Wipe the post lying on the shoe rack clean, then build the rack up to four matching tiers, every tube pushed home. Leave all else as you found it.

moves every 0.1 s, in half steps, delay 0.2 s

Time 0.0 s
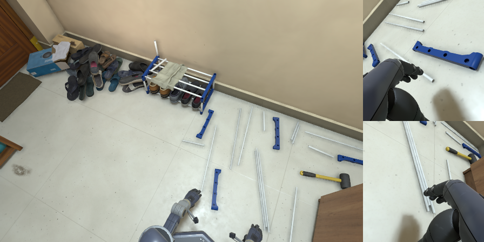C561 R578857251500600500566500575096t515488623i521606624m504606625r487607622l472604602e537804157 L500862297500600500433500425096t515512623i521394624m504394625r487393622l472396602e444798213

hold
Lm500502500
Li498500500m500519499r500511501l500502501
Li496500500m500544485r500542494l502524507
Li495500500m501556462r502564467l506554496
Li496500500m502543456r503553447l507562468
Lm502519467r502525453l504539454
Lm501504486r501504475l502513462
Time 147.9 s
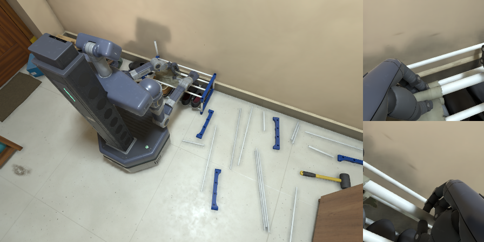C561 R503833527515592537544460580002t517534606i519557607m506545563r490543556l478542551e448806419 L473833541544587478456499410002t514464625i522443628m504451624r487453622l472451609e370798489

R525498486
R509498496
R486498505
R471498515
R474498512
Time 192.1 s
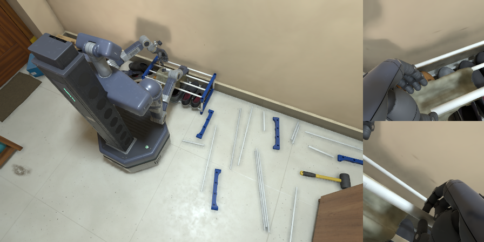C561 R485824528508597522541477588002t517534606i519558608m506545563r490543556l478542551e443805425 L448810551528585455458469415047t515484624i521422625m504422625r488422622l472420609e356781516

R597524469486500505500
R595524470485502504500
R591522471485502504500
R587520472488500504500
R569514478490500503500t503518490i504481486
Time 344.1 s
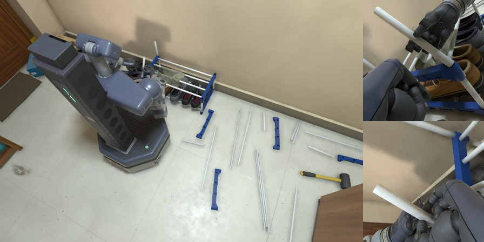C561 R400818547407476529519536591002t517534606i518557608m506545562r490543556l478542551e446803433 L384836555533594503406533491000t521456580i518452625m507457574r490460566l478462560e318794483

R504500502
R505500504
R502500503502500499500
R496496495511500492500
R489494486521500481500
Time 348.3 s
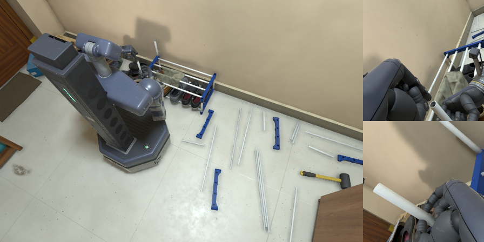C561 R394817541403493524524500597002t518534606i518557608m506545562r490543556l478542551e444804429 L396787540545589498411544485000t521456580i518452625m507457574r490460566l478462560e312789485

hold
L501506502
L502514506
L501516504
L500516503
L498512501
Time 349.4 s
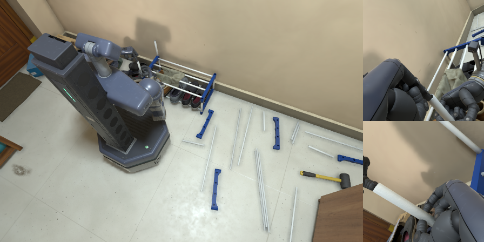C561 R394817541403493524524500597002t518534606i518557608m506545562r490543556l478542551e444804429 L396792541545589498412544485000t521456580i517451625m507457574r490460566l478462560e314791483

Li499501500
Rt501512494i502488494
Rt500502499i500497499 Li500501499
Rt500499500i500501500 L500506497
Rt500497500i500502500
R503500498t500496499i500503499 L499506496i499500500
R512500496t499494499i499507499m500499502r500499501l500499501 L499506496
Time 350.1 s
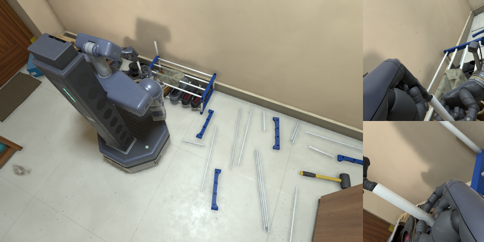C561 R394817541403493524524500597005t518532607i518559608m506545562r490543556l478542551e444804429 L396792541545589498412545485000t521456580i517453624m507457574r490460566l478462560e314791483

R525500493t498490500i498512499m500499506r500499502 L499506496
R540500490t499495500i499509500r500498506l501498505 L500508497i499500500
R550500487502500499500m500500506r500499504l501499504 L499510498
R558498487501500494500m500500506r500497504l501499506 L499512498
R564494484500502487500i500499500m500500505r500499505l500499504 L499514498i500503499
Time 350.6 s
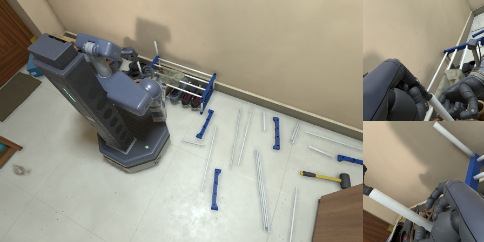C561 R401818539403493524524500597019t517523606i517570607m506544568r490541559l478540554e445804427 L396792540546589498412545485000t521456580i517450625m507457574r490460566l478462560e314791482

R565488483497504477500m500500504l500499504 L499514498
R565484483499504468500l500500502 L499516498i501506498
R567484482499504466500 L500518497
R567484482498504464500r500500501 L500522497
R567482482498506464500 L500524497i501510497
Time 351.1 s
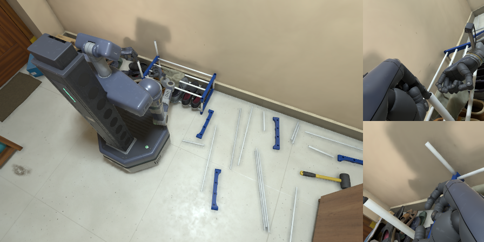C561 R419816535405513527526495596018t517524606i517570607m506544574r490540565l478539559e447805421 L396792540546589498412545485000t521456580i516447626m507457574r490460566l478462560e314792481

R567482482499506463500 L502526499
R567484482498504461500 L502528499i502513496
R567484482497504462500 L500530500i502514495
R565482483498504464500 L500532500i502512496
R564482484499504463500 L502534499i502513496
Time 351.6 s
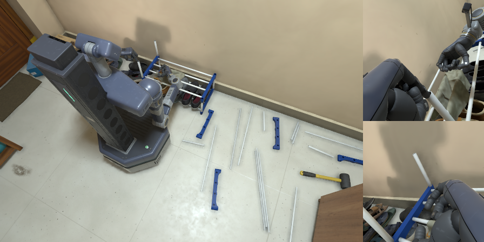C561 R438813530417546531528487595018t517524606i517570607m506544574r490540566l478539559e447805418 L396792540547588499413547485000t521456580i516445626m507457574r490460566l478462560e315793480

R564484484499506463500 Le498502497
R565486483498506464500 Li503517494
R565486483497504462500 Li503516495
R564484484497504462500 Li503517494
R564484484498504464500 Li503520493
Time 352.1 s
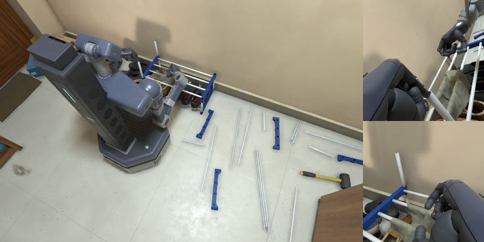C561 R457809525439572534527478594018t517524606i517570607m506544574r490540566l478539559e448806419 L396792540548588499413547485000t521456580i516444627m507457574r490460566l478462560e314793480

R564486484498506464500 Li503520493
R562488483497506462500 Li504521492
R562486483498506461500 Li504522491
R561486484499504463500 Li504522490
R561488484498504464500 Li504519491
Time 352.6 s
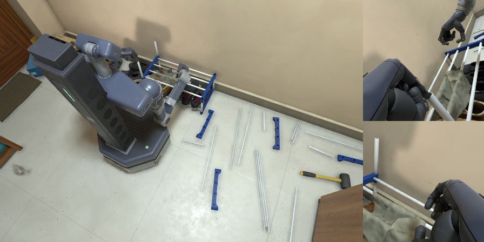C561 R476806520470589535523471593018t517524606i517570607m506544574r490540566l478539559e450805422 L396793540547588499413547485000t521456580i517450625m507457574r490460566l478462560e314793480

R559488485498506464500 L500522500i503515492
R553490487499506468500 Li502512494
R540492490497504477500
R525494493499502486500 Li502509495
R510498497500500493500 Li502509496
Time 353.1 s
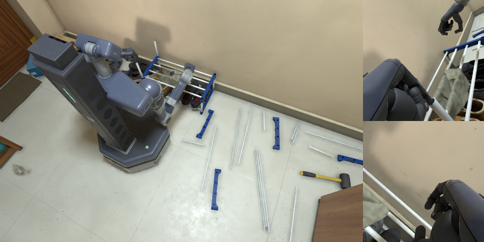C561 R493803516501594534517466592018t517524606i517570607m506544574r490540566l478539559e451805423 L396794540546589498412546485000t521456580i518459622m507457574r490460566l478462560e314792481

Li502508496
Li502509495
Li501507497
hold
Li502508496
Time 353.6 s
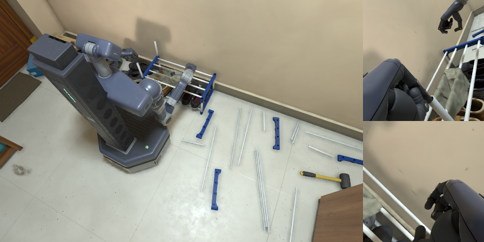C561 R496802516506594534516466593018t517524606i517570607m506544574r490540566l478539559e452805423 L396794540546589498412545485000t521457581i518456623m507457574r490460566l478462560e314792481

R498502501 Li502508496
hold
hold
Li499507497
Li499509496
Li499507497
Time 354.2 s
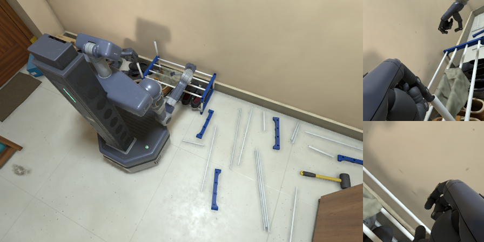C561 R495803516506594534516466593018t517524606i517570607m506544574r490540566l478539559e452805423 L396794540546589498412546485000t521456580i520455623m507457574r490460566l478462560e314792480

hold
L502522499
L503524500i501506497
L503528500i500506498
L502530499
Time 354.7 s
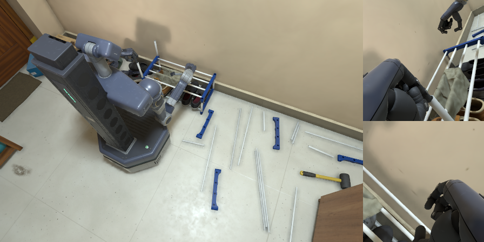C561 R495803516506594534516466593018t517524606i517570607m506544574r490540566l478539559e452805423 L396794540546589498412545485000t521456580i518455624m507457574r490460566l478462560e314793480

L500530500i501507497
L500528500i500507497
L500528500
Li501508497
L500528500
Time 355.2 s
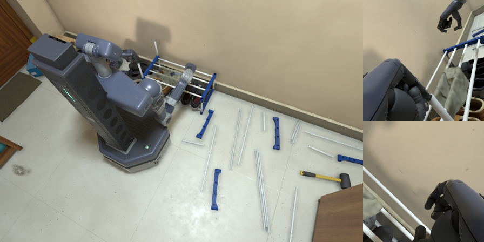C561 R495803516506594534516466593018t517524606i517570607m506544574r490540566l478539559e452805423 L396796540547588499412546485000t521456580i517452625m507457574r490460566l478462560e315793479

Li501510496
hold
L502524499i501511496
L503518500i502512496
L503506500
L503486500
L508468501501500502500
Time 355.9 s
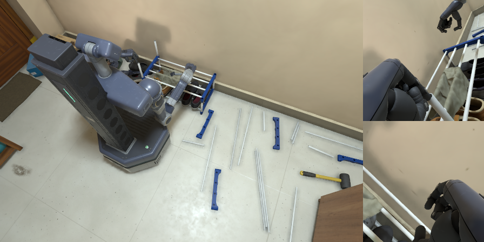C561 R495803516506594534516466593018t517524606i517570607m506544574r490540566l478539559e452805423 L396796540546589498412546485000t521456580i517452625m507457574r490460566l478462560e315793479

L520454503504498499500i500501499
L535460506506494498500i499496502
L552480513510490497500i499494503e508494524
L559492515512490496500i499493503
L548498511510492497500
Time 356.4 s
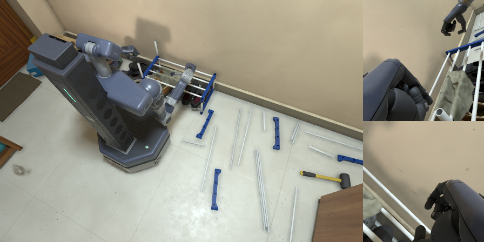C561 R495803516506594534516466593018t517524606i517570607m506544574r490540566l478539559e452805423 L401788541545589501412545485000t521456580i518459622m507457574r490460566l478462560e314791486

L532500506
L514500502503498498500
L503500500
hold
hold
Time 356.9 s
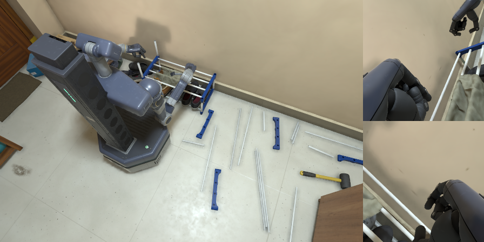C561 R495803516506594534516466593018t517524606i517570607m506544574r490540566l478539559e452805423 L412787545547588510414548483000t521456580i517452624m507457574r490460566l478462560e317791489

hold
hold
hold
B496502495
B487508481
B475516463
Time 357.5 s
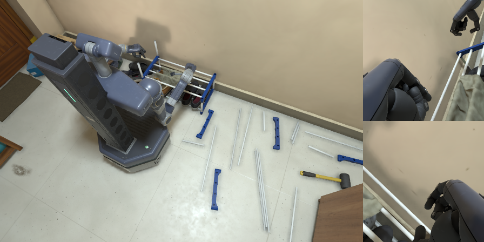C561 R495803516506594534516466593018t517524606i517570607m506544574r490540566l478539559e452805423 L412788544547588510414548483000t521456580i517452625m507457574r490460566l478462560e317791489

B468521452
B467521451
B474516461
B486508479
hold
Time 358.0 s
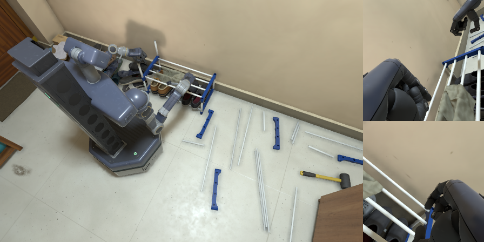C561 R493803491511594532530466589018t517524606i517570607m506544574r490540566l478539559e438805407 L415787531548587503413549496000t521456580i517452625m507457574r490460566l478462560e314791490

hold
hold
L499498498
hold
hold
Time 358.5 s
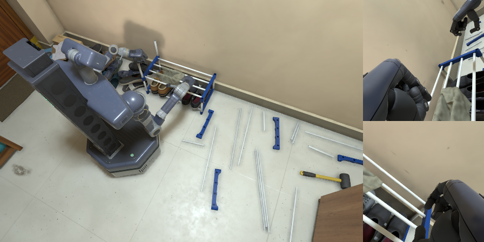C561 R493803487512594532532466589018t517524606i517570607m506544574r490540566l478539559e434805403 L416788530548588502412548498000t521456580i517452625m507457574r490460566l478462560e313791491

hold
R507510490497500500500
R517524480494500499500t500503499i500498499m500500499r500500499
R529544465490500500500t500501500i500500501m500499500r500501500
R539560455487500500500t500503499i500497499m500500499r500500499
R543570445484500499500t500505499i501494498m500500497r500500497l501500497
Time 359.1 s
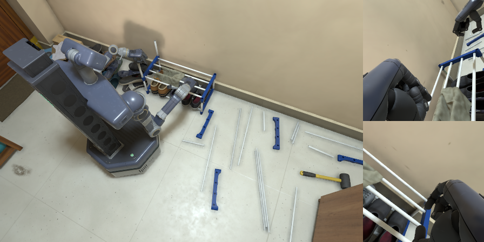C561 R496807484512595529531469590017t517525606i517569607m506544574r490540566l478539559e434805402 L416788530548588502413548498000t521456580i517452625m507457574r490460566l478462560e313791491

R543574440484500499500t500500501i500499500m500500501r500500501l501500500
R537574437484500499500i500502501m500500501r500500501
R533574435486498501500t500497501l500500502
R528576431487498502500
R522576430487498502500
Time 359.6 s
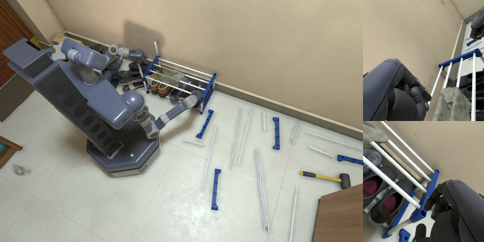C561 R507827468512598515531482593014t517526607i517568607m506543574r490540566l479539559e433805400 L416788530548588502413548498000t521456580i517452625m507457574r490460566l478462560e313791491

R516574428490498503500
R509574426490498503500
R505574424491498504500
R499574426491496504500
R490574424494496505500
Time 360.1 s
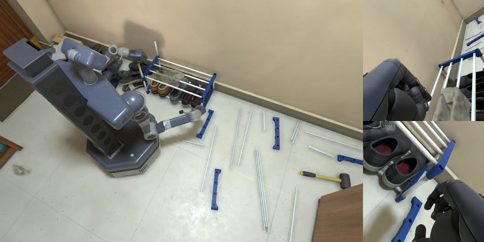C561 R511848447508600505529493595016t517525606i517569608m506544574r490540566l479539560e430806398 L416788530548588502413548498000t521456580i517452625m507457574r490460566l478462560e313791491

R483572425496496505500
R479572426496496505500
R473570428496496505500
R466568433498498504500
R466562438500498503500
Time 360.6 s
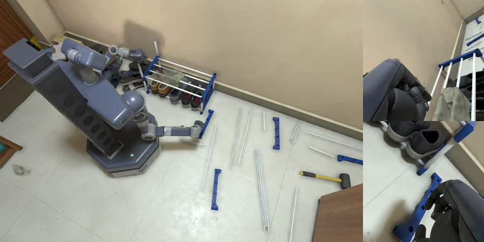C561 R507869427503600500526499597016t517525606i517569608m506544574r490540566l479539560e428806396 L416788530548588502412548498000t521456580i517452625m507457574r490460566l478462560e313791491

R473546455500498503500
R481528472500498503500
R491514484
hold
hold
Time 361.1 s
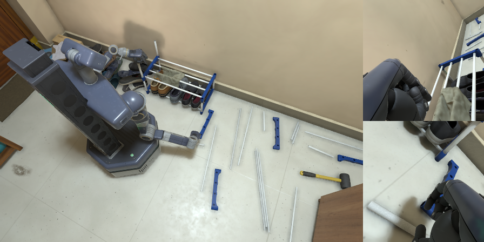C561 R500882414500600500524500597016t517525606i517569608m506544574r490540566l479539560e427806396 L416788530548588502412548498000t521456580i517452625m507457574r490460566l478462560e313791491

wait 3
R501498502
hold
R500498500
hold
hold
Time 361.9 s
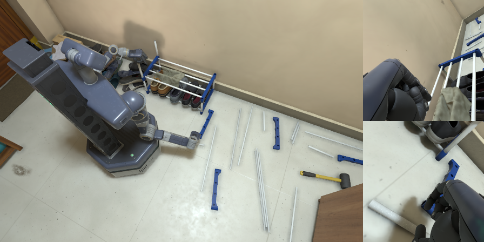C561 R500882414500600500524500597016t517525606i517569608m506544574r490540566l479539560e427806396 L416788530548588502412548498000t521456580i517452625m507457574r490460566l478462560e313791491

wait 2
R500510497
R502524496500502500500
R502540496
R501550494502502499500
R501548494
R500540497500502500500
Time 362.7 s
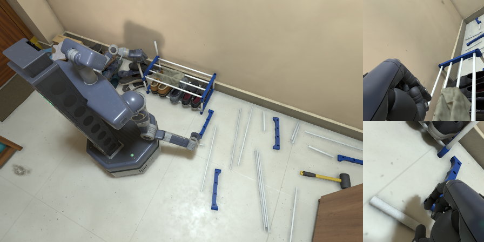C561 R500887413500600500524500597016t517525606i517569608m506544574r490540566l479539560e429806397 L416788530548588502412548498000t521456580i517452625m507457574r490460566l478462560e313791491

R500530500
R500522500
R502512499
R500506500
hold
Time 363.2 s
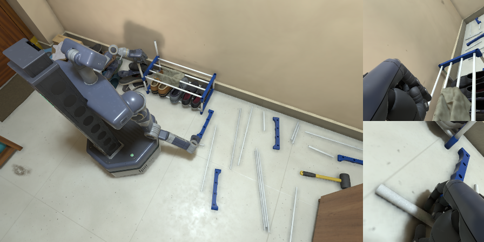C561 R500897413500600500526500597016t517525606i517569607m506544574r490540566l479539560e435805398 L416788530548588502412548498000t521456580i517452625m507457574r490460566l478462560e313791491

Ri499500501
hold
hold
hold
Rt499500501i499501502
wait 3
Rt500504500i500497501
Rt500505500i500496501
hold
Ri500495500
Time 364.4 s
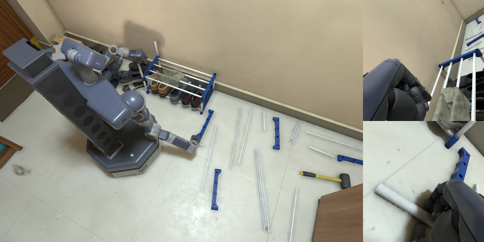C561 R501897413500600500526500597015t517526606i517567607m506544574r490540566l479539560e435805398 L416788530548587502413548498000t521456580i517452625m507457574r490460566l478462560e313791491

R498506497
Rt500502500i500495500
Rt500497501
Ri501496501
Ri500496501
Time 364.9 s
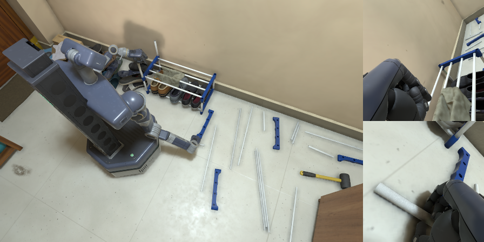C561 R501897413500600500526500597008t518530606i518563607m506544574r490540566l479539560e436805398 L416788530548588502413548498000t521456580i517452625m507457574r490460566l478462560e313791491

Ri500496501
Rt499498500i500495500
hold
Ri501495500
hold
Ri500495500
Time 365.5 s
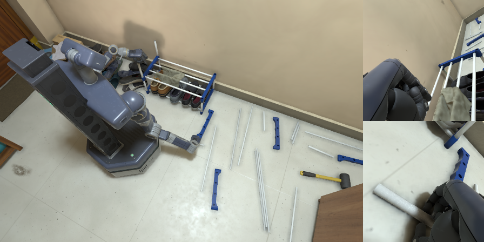C561 R501897413500600501526499597009t517527606i518559607m506544574r490540566l479539560e436805398 L416788530548588502413548498000t521456580i517452625m507457574r490460566l478462560e313791491

Ri500495500
hold
Ri500495500
hold
hold
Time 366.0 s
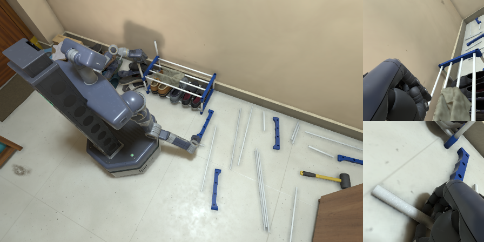C561 R501897413500600501526499597008t517527606i518557608m506544574r490540566l479539560e436805398 L416788530548588502413548498000t521456580i517452625m507457574r490460566l478462560e313791491

Rt501503499i501497498
Rt501511496i502490494m500500498r500500498l500500498
Rt502518492i504484489m500500497r500500497
Rt502519491i504482488m500500497l501500497
Rt502518491i504480488m500500497r500500497
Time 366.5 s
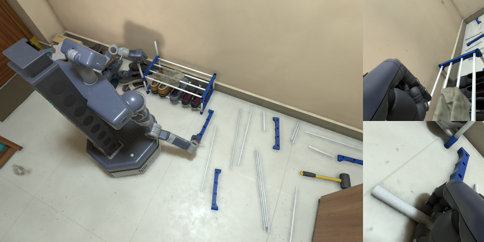C561 R501898413500600501526499597006t518529606i519555607m506544574r490540565l479539559e436805398 L416788530548588502413548498000t521456580i517452625m507457574r490460566l478462560e313791491

Ri504480488m500500497r500500497l501501498
Rm500500497l500500498
Rm500500497r500500497l500500498
hold
R494504499m500500497r500501497l500501498
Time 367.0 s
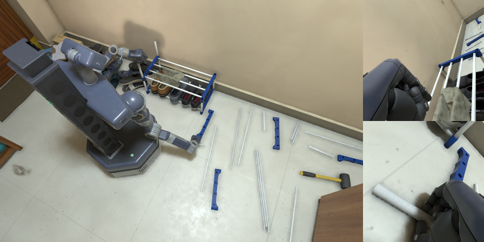C561 R501897413500600501526499597002t518533606i519556607m506544569r490540561l479540556e436805398 L416788530548588502413548498000t521456580i517452625m507457574r490460566l478462560e313791491

R494496499
R496484501m500500497l500501498
R501462502i504479485m500501498r499501498l500501498
R506446505500504500500
R514442519500512503500
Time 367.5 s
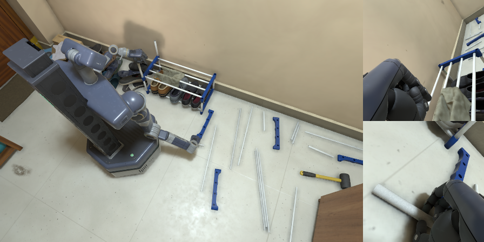C561 R500896412500600500526500597002t518533607i519556609m506544565r491541558l479541553e434806398 L416788530548588502412548498000t521456580i517452625m507457574r490460566l478462560e313791491

R528442534498520504500m500501499r500502499
R539444545496526505500
R547444555496532508500
R546442561499534508500
R544440565504534505500
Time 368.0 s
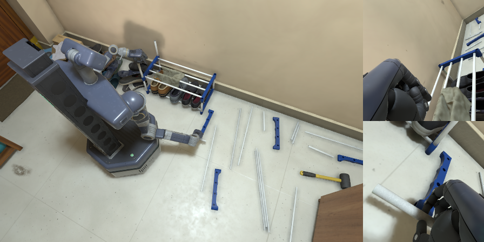C561 R506881419497600499539502592003t518533607i519556609m506545563r490543556l478542551e429806397 L416788530548588502412548498000t521456580i517452625m507457574r490460566l478462560e313791491

R536440568507534502500
R533436573511532502500
R528434574513532500500
R527434575514532499500
R521432574517530500500
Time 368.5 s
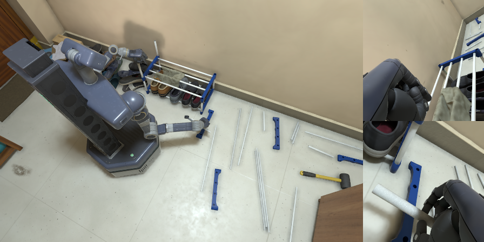C561 R517864438493600504566502575003t518533607i519556609m506545562r490543556l478542551e432806399 L416788530548588502412548498000t521456580i517452625m507457574r490460566l478462560e313791491

R516430574520526500500
R509430571523524500500
R502428569526522501500
R499426571527522499500
R497426572527522499500
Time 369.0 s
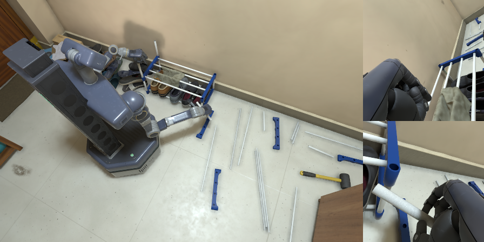C561 R523845459496597522583491555003t518533607i519556609m506545562r490543556l478542551e434805401 L416788530548588502412548498000t521456580i517452625m507457574r490460566l478462560e313791491

R495428569527520502500
R491426564530518503500
R484424562531516504500
R479422559532512506500
R474420555535510506500
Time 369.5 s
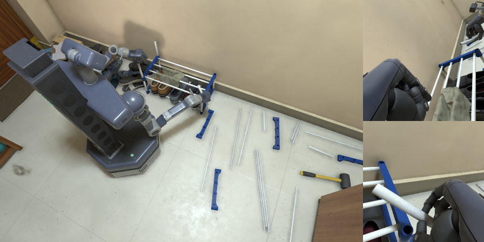C561 R522825479502588547592480533003t518533607i519556609m506545562r490543556l478542551e434805404 L416788530548588502412548498000t521456580i517452625m507457574r490460566l478462560e313791491

R471420555535510506500
R471422555535510506500
R470422553534510509500
R467422550534508509500
R465422544534506509500
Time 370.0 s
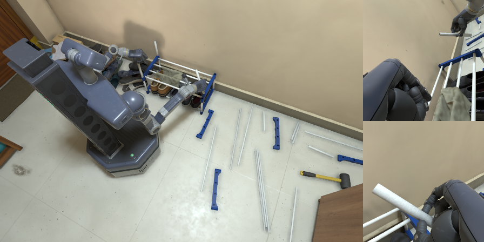C561 R515802496504569572596478516003t518533607i519556609m506545562r490543556l478542551e434804407 L416788530548588502413548498000t521456580i517452625m507457574r490460566l478462560e313791491

R461424535536502511500
R458426527534500512500
R455426524532498513500
R455426524535498513500
R454428522535498513500
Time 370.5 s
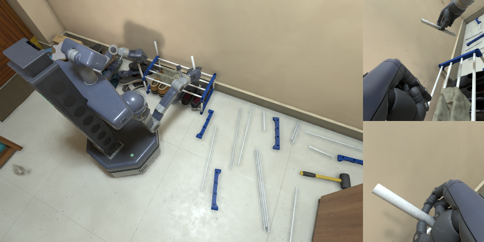C561 R504780508502543590599484506003t518533607i519556609m506545562r490543556l478542551e433804410 L416788530548588502413548498000t521456580i517452625m507457574r490460566l478462560e313791491

R454428522534496515500
R454430522532496513500
R459436521530498510500
R469452516523498507500
R482468509515498506500
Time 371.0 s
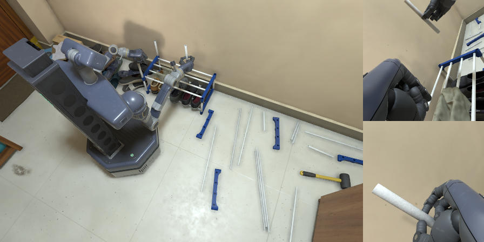C561 R492759515496512599600496505003t518533607i519556609m506545562r490543556l478542551e431803413 L416788530548588502413548498000t521456580i517452625m507457574r490460566l478462560e313791491

R490484503
hold
hold
Rt500516490
hold
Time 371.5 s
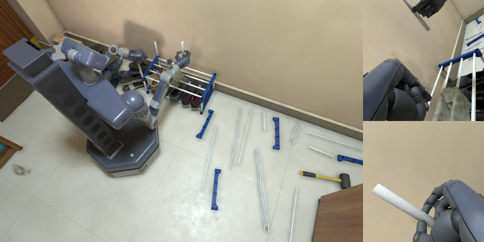C561 R487751518494500600600500506003t518533607i519556609m506545562r490543556l478542551e429803416 L416788530548588502413548498000t521456580i517452625m507457574r490460566l478462560e313791491

hold
hold
R500498497
hold
hold
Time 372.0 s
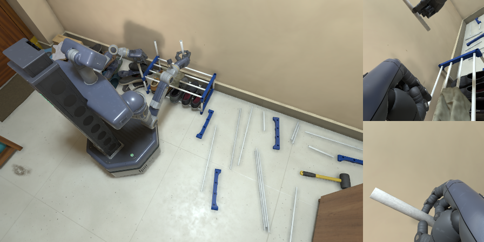C561 R487751518494500600600500506003t516533606i519556609m506545562r490543556l478542551e429803416 L416788530548588502413548498000t521456580i517452625m507457574r490460566l478462560e313791491

hold
B503498499
B512493496
B524487491
B535480487
